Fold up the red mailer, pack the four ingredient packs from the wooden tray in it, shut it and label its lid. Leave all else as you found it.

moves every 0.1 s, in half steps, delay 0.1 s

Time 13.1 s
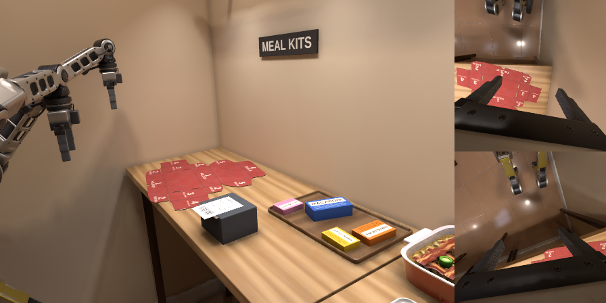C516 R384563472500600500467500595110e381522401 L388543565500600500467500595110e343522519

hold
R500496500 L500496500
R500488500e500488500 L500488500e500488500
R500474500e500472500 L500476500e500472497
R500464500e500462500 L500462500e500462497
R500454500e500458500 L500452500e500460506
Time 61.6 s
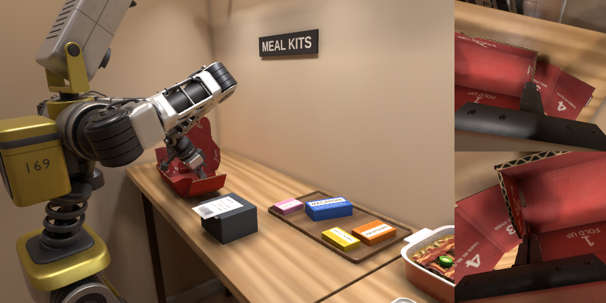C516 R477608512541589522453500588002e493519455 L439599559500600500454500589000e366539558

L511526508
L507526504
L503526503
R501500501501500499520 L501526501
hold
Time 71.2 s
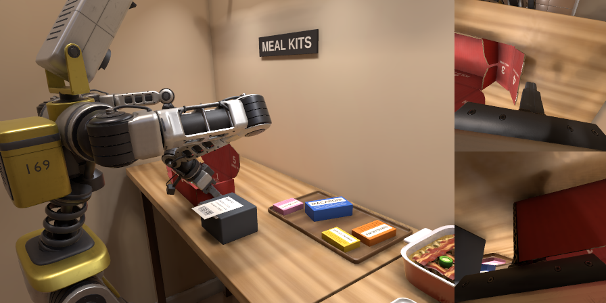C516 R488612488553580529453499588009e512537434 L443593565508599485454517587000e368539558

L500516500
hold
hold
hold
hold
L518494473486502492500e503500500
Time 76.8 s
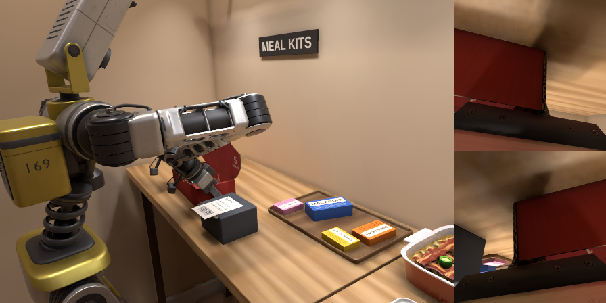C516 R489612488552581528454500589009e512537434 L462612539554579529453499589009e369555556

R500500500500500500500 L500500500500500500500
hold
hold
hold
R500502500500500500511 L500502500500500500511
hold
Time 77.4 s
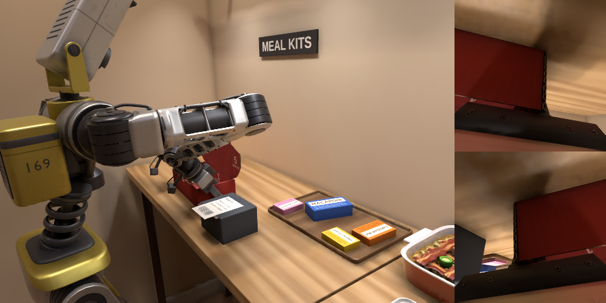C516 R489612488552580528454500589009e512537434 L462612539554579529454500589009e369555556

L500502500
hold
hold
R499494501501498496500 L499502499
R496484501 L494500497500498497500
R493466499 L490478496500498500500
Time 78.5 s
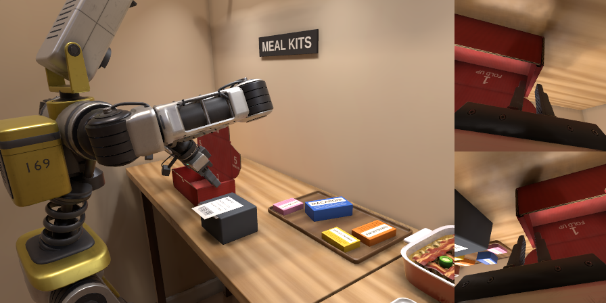C516 R485596486549583526453500588020e513527431 L458596537549583526453500588033e368548557

R534460444488502527500 L436474580485500527500
R563490435493506519523 L435474585485500527512
R579506435495508511500 L439474580486500526500
R585506441495510511504 L442478575488500524506
R587502445495510511500 L450482563488500521500e490484499
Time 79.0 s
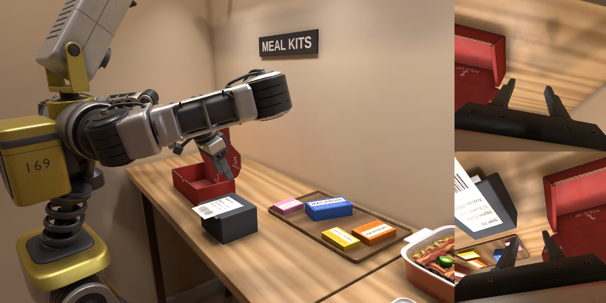C516 R499587470532593516457499590052e520524398 L440586559526596514453500588065e354540556

R585502443495508511504 L461484549492500517500e497486500
R587502442495508511500 L476490530496500510500
R587502442496508513504 L492498511499500504500
R587504448496510513500
R588506452495510511505
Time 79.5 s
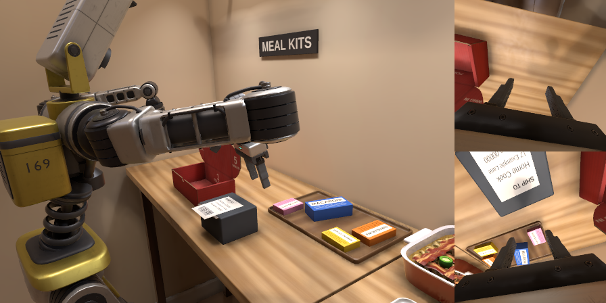C516 R521588456523597511464498593060e517528379 L433583568516598508453501588065e353538556

R591510463493508513500
R597516477493510513505e504502513
R598524497495510514500e513500541
R594530515496510513504e518502562
R583534530495508511500e520512580
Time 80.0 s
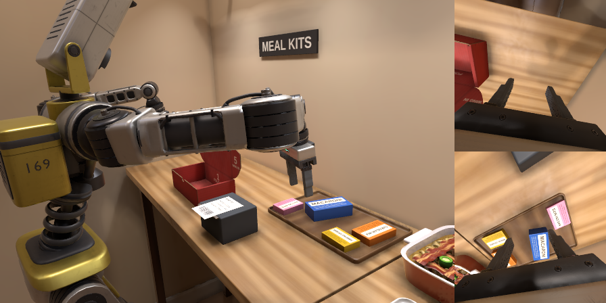C516 R546591448510599504473499596070e517530378 L433583568516598508453500588065e354538556

R571534538494508509500e516518587
R554530539496506507500e511518586
R543522533497504506500
R526514522
R510506510500502500500
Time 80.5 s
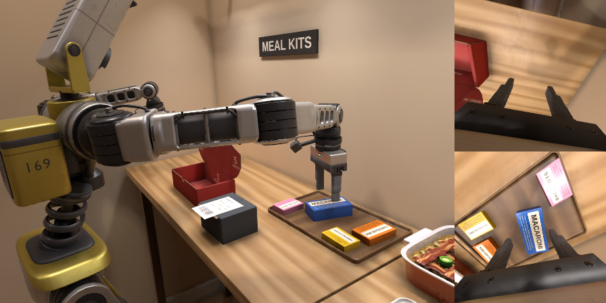C516 R564599456500600500479500598074e521534400 L433583568516598508453500588065e354538556

L499500499
hold
hold
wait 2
R499500499
R497500497
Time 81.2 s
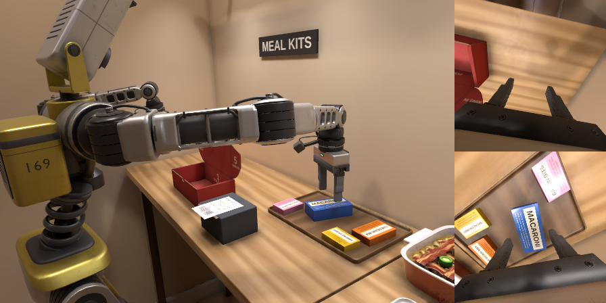C516 R566600457500600500480500598074e521535402 L433584568516598508453500588065e353538556

hold
hold
R500532500
R497560500
R497560500
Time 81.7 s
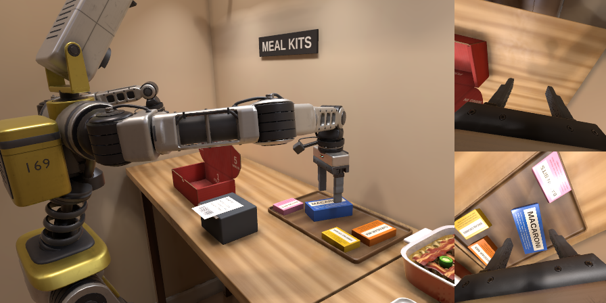C516 R565603457500600500480500598074e521536402 L433584568516598508453500588065e353538556

R499540501
R499520501
hold
hold
R500500500500500500492
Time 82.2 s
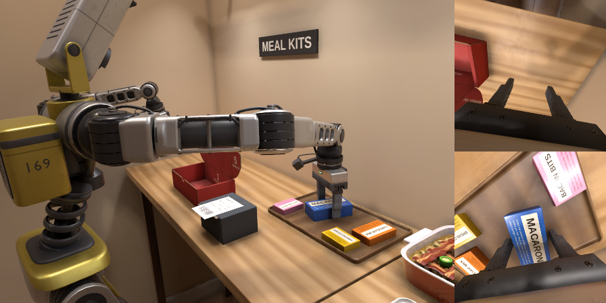C516 R565612457500600500480500598074e521540403 L433584568516598508453500588065e353538556

hold
R500500500500500500488
hold
R500498500
R500486500
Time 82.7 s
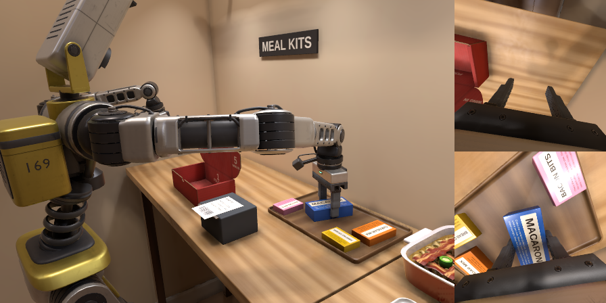C516 R565612457500600500480500598057e521540403 L433584568516598508453500588065e353538556

R500468500500500500497
R500450500
R500442500
R500462500
hold
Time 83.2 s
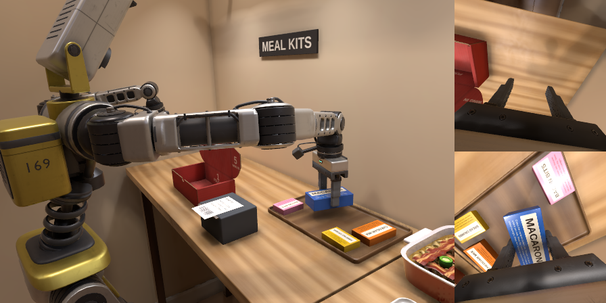C516 R565603457500600500480500598057e521536401 L433584568516598508453500588065e353538556

hold
R472466512500512500500
R441434515500524500500
R428434489500532500500
R426458453500534500500e490474418
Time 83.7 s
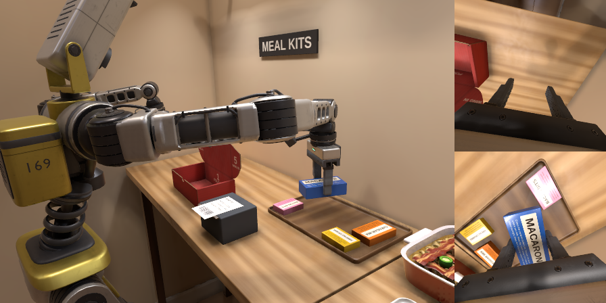C516 R559594459500600500489500599057e521532398 L433584568516598508453500588065e353538556

R425478433500534500500e484484407
R421490438500532503500e480492414
R410496475500532503500
R401498513499532501500
R402500539500530500500
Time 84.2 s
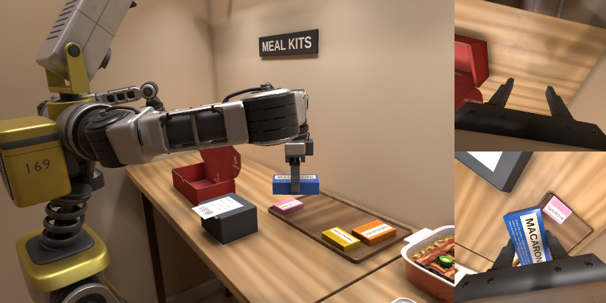C516 R537588447500600500520500598057e517528378 L433583567516598508453500588065e353538556

R406500551500528500500
R408502555500528503500
R406500557500526503500
R406500557500526500500e507482571
R408500555500528500500e503480578
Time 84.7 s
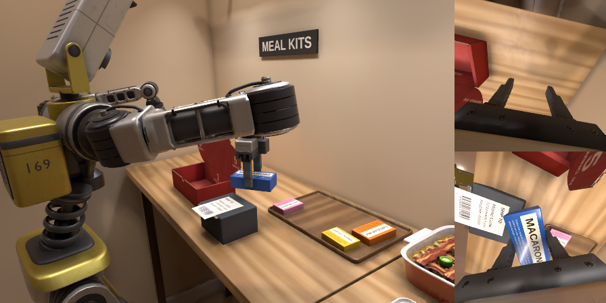C516 R511588460500600500545500589057e519526389 L433584568516598508453500588065e353538556

R409500557501528501500e497482584
R412502560501526501500
R428506572500526500500
R442508586500528500500
R451504594501528501500
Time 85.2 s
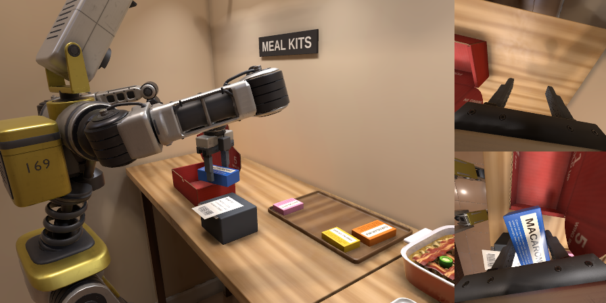C516 R487589477501600499566500575057e518522413 L433584568516598508453500588065e353538556

R454498597501526501500
R456494597501526501500
R458496598501526499500
R461504593501524499500e443504584
R463514584500520500500e443510573
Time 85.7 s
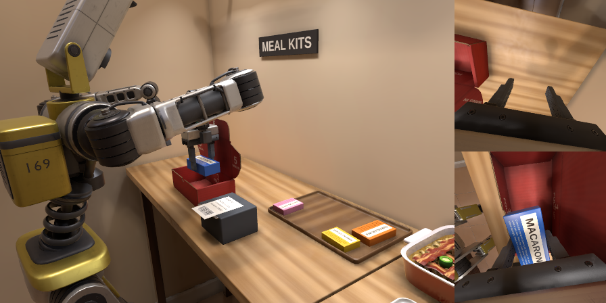C516 R474589504500600499583500556057e507523441 L433584568516598508453500588065e353538556

R470522566
R478532548503504500500
R491554527
R497574509
R501574501
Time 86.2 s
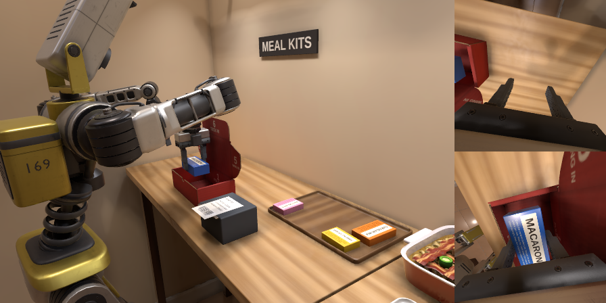C516 R466597520500600500588500548057e495529455 L433584568516598508453500588065e353538556

R501560501
R499544501
R500530500
R500514500
hold
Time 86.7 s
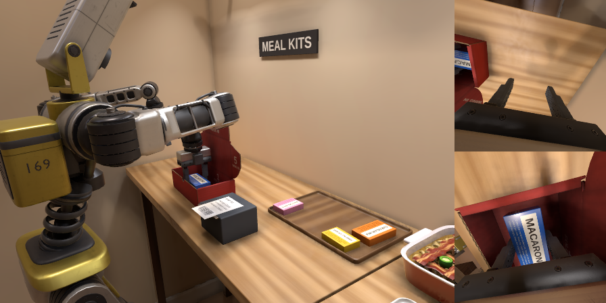C516 R466612520500600500588500548057e494537457 L433584568516598508453500588065e353538556

hold
R500502500500500500512
hold
hold
hold
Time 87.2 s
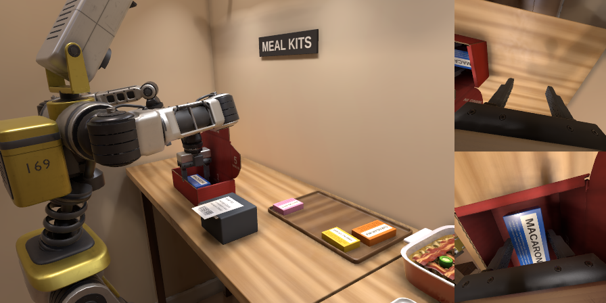C516 R466613520500600500588500548069e494537457 L433584568516598508453500588065e353538556

R500488500
R500468500
R501446499
R501428499
R505422483500504500500
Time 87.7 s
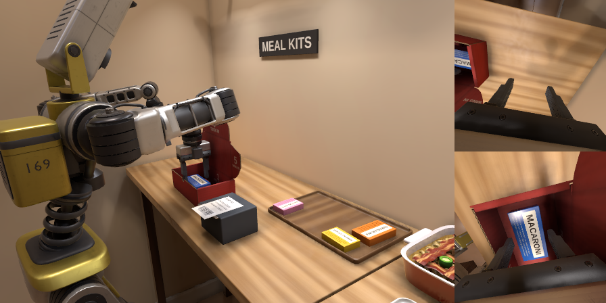C516 R466604520500600500588500548069e495534456 L433584568516598508453500588065e353538556

R513428457500512500500
R520448430500522500500
R527474409499528501500
R531490399499532501500
R531498396497532500500e548474413
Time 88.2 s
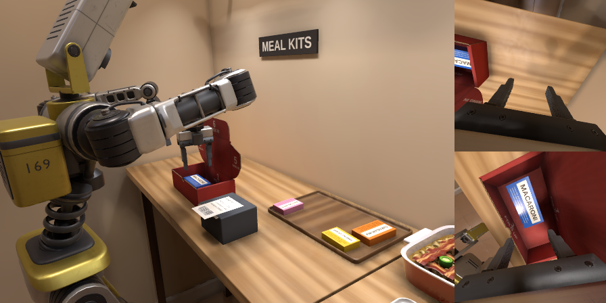C516 R471590503500600501595500532069e505523443 L433584568516598508453500588065e353538556

R531498396497532500500
R531498396500534500500
R544496403500534500500
R564490417499532501500
R579490429497532500500
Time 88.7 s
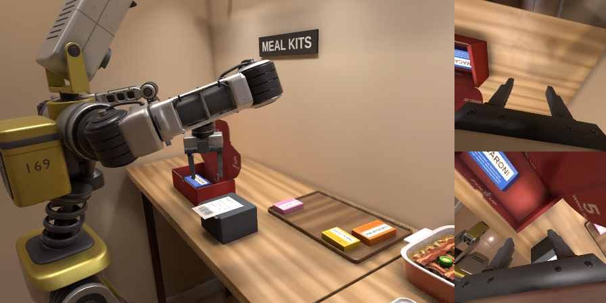C516 R482589476500600501600500501069e516518417 L433584568516598508453500588065e353538556

R585496435497532500500
R588500435499532499500
R589500436500532500500e496510410
R588500438500532500500e490508418
R587500436499532499500
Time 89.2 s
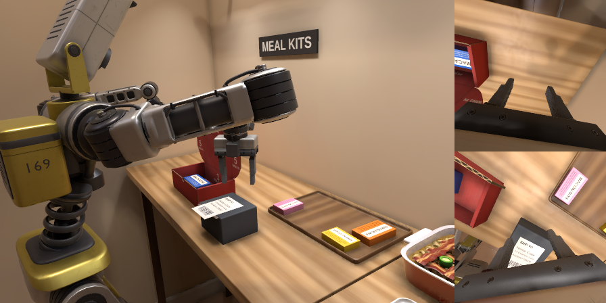C516 R506588458500600501595501470069e518521390 L433584568516598508453500588065e353538556

R587502442499534499500
R585506452500536500500
R579514470500536500500
R569522495499536499500
R557530524499536499500
